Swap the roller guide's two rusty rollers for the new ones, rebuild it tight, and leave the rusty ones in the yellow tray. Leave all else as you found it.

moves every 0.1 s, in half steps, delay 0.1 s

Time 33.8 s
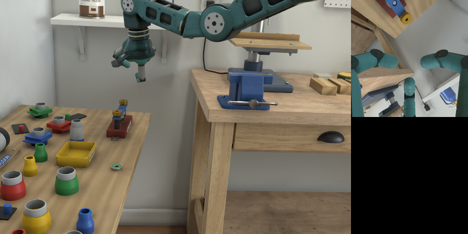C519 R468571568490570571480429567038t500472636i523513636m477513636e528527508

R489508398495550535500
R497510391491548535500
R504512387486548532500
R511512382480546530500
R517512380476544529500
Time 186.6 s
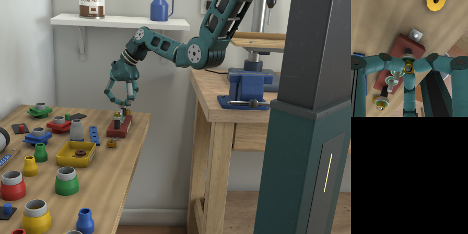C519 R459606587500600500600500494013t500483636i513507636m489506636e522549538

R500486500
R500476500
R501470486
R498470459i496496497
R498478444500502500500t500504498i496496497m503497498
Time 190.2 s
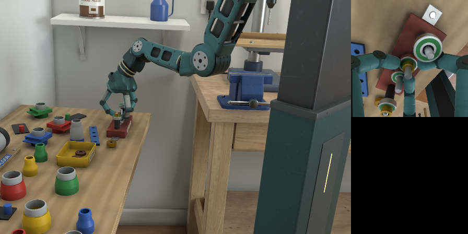C519 R458613576500600500600500492030t500475637i520512636m480511636e525552531

R500462500
R500438500
R501434488
R500450470
R499474447500498500500
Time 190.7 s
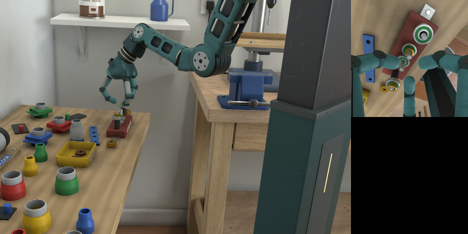C519 R459600574500600500600500492031t500476637i521512636m479512636e525552529

R497490429500496500500
R499506427500494500500
R499518440
R500526463
R501528486
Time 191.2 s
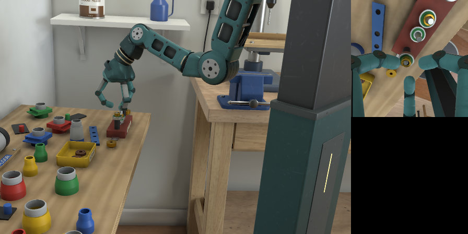C519 R458601558500600501600500496031t500476637i521512636m479512636e530555522

R500526497
R499518502
R500510500t500506500i496498500m504498500
R500506500
Ri496498500m504498500
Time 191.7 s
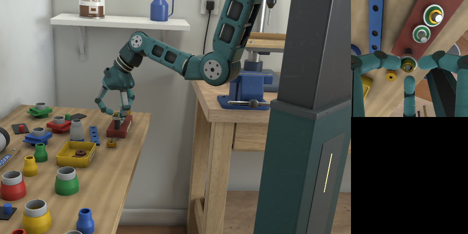C519 R458606557500600500600500496025t500480637i518511636m482511636e531555521

R502502501t500504500i496498500m504498500
Rt500503500i496498500m504498500
Rt500499499i496498500m504498500
R500500500t500498499i496497500m504498500
Ri496497500m504498500
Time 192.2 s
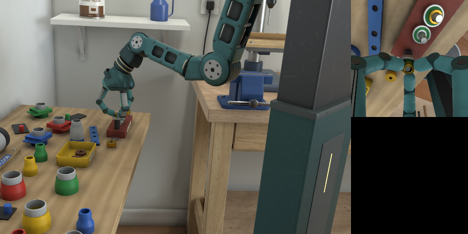C519 R458607558500600500600500496016t500481636i513508637m487508636e531555521

Ri499500500m504498500
Rt500502499i499499498m501499498
Rt500505498i496498497m503498497
Rt500506497i494496496m504498496
Rt500504498i496497497m503498498
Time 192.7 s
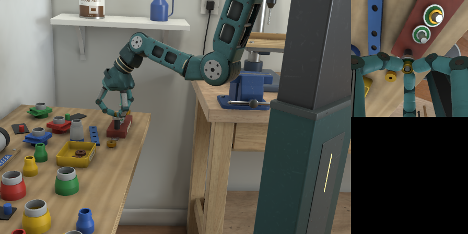C519 R458607558500600500600500496013t500481636i512507636m489506636e531555521

R500498500
R500492500
R500484500t500504498i496497497m503498498
R500476500i496497497m503498498
R502472514i496497497
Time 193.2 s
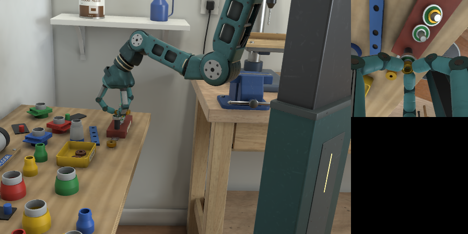C519 R458603558500600500600500496013t500481636i512507636m489506636e531555521

R502472538i496497497m504497498
R501478553i496497497
R501486550498496499500i495497496m504497497
R501496533
R501498516t500505497i495496496
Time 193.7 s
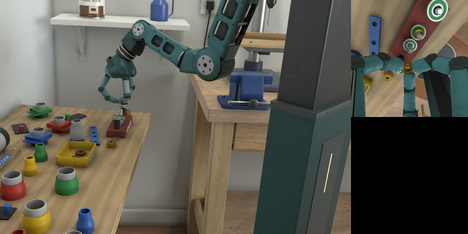C519 R458599568500600499600500497013t500481636i512507636m489506636e527553527

Ri495496496m504497497
hold
Ri495496496m504497497
R500510500i495496496m504497497
R500524500i495496496m504497496
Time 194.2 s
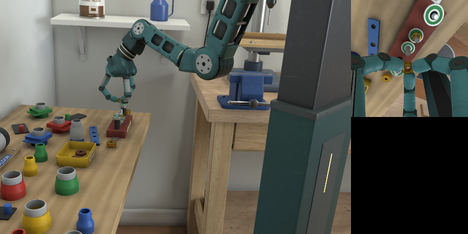C519 R459599569500600500600500497013t500482636i512507636m489506636e526553527

R500534500500502500500i495496496m504497496
R498538499i495496496m504497497
R498534499502502501500i495495496m504497497
R500524500i495495496m504497497
R502522501i495495496m504497497
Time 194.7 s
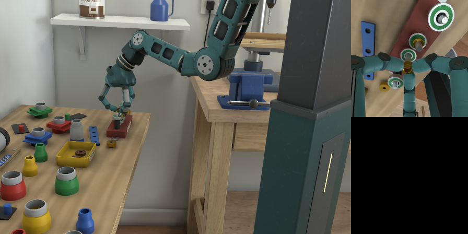C519 R458607568500600500600500496013t500482636i512507636m489506635e527553526

R500526500i495495496m504497497
R501528498i495495496m504497497
R500520500i495495496m504497497
R500512500i495495496m504497497
Ri495495496m504497497
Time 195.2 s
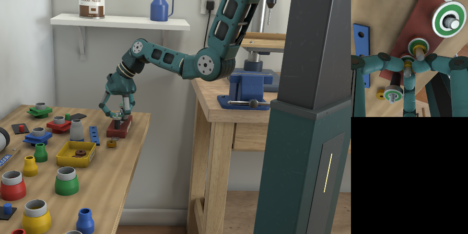C519 R458614569500600500600500496013t500482636i512507636m489506635e527553526

Ri495495496m504497497
Ri495495496m504497497
Ri495495496m504497497
Rt500503499i497497498m502498499
R500502500t500499500i499500500m501500500
Ri501500500m499500500
R500502500t500498500i502501500m498501500
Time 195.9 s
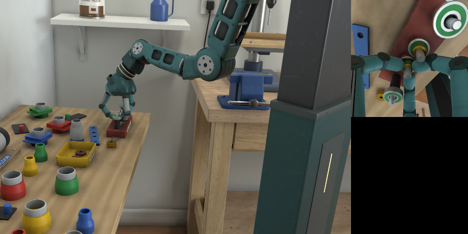C519 R458614569500600500600500496015t500480636i512507636m489507636e527553526

Rt500498500i502501500m498501500
Rt500497500i503502500m497502500
Rt500494500i508504500m492505500
Rt500497500
R500492500t500499500
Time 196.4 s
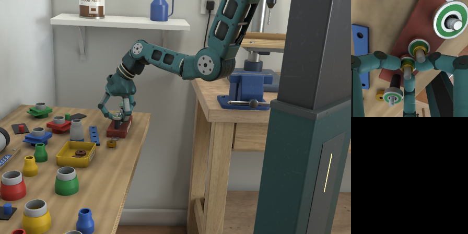C519 R458614569500600500600500496029t500475636i519511636m482511636e527553526

R500482500
R500462500
R500438500
R499434487t500495500i504503500m495503500
R499454464498498499500
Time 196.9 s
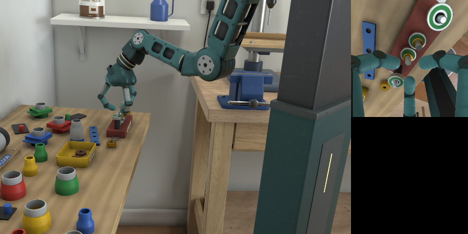C519 R458602568499600500600501496033t500475636i522512636m479512636e527553526

R499484450500494497500
R498506449
R498524462500496500500
R500538480
R500538497
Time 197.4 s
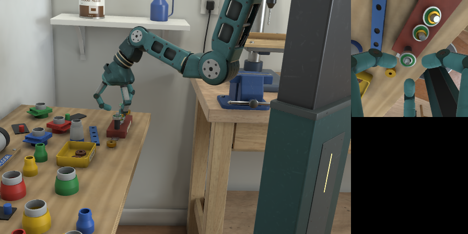C519 R458604557500600500600500499042t500470636i525514636m475515636e530555522

R500528503
R500518500t500506500i496498500m504498500
R500510500
R500504500t500505500i496498500
Rt500503500i496498500m504498500
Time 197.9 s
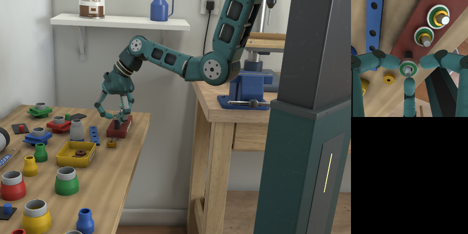C519 R458609557500600500600500499033t500476636i522513636m478513636e531555521

Rt500502500i496498500m504498500
Rt500503500i496498500m504498500
Rt500498500i499500500m504498500
Rm504498501
Rm504498501
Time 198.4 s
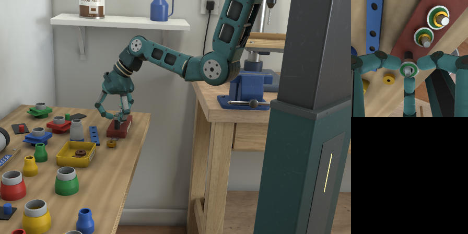C519 R458609557500600500600500499027t500476637i519511637m483510636e531555521

Rm504498500
Rm505497500
Rt500503499i498499499m502499498
Rt500505498i495497497m504498497
Rm503498497
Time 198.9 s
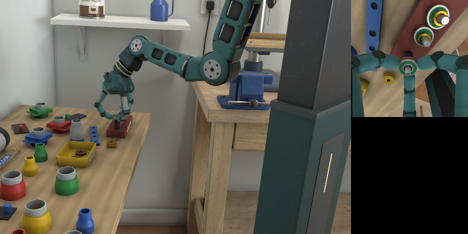C519 R458609557500600500600500499024t500476637i518510636m486508636e531555521

Rt500505498
R500496500i495497498m504497497
R500488500t500505497i495497497
R500476500
R500462500
